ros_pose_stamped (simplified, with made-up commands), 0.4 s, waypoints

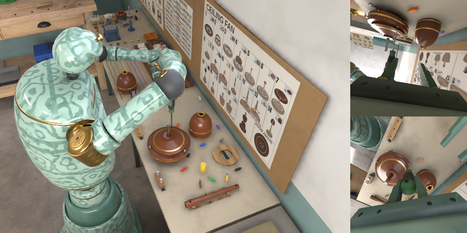R 446 47 229, 0 -2 -100, 66 75 -2, 31. L 499 178 184, 10 -95 -30, 99 10 0, 55. Base. Camera 104 -901 1103, 25 67 -70, 93 -36 -1
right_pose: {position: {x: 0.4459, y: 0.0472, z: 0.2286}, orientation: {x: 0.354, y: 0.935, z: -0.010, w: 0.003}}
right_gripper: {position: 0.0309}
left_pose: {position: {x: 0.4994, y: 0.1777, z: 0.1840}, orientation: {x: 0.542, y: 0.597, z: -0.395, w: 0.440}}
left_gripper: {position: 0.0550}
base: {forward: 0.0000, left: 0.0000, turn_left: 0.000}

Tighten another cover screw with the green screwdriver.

right_pose: {position: {x: 0.4443, y: 0.0455, z: 0.2491}, orientation: {x: 0.115, y: 0.993, z: -0.009, w: 0.001}}
right_gripper: {position: 0.0215}
left_pose: {position: {x: 0.5001, y: 0.1780, z: 0.1837}, orientation: {x: 0.542, y: 0.597, z: -0.395, w: 0.440}}
base: {forward: 0.0000, left: 0.0002, turn_left: 0.000}
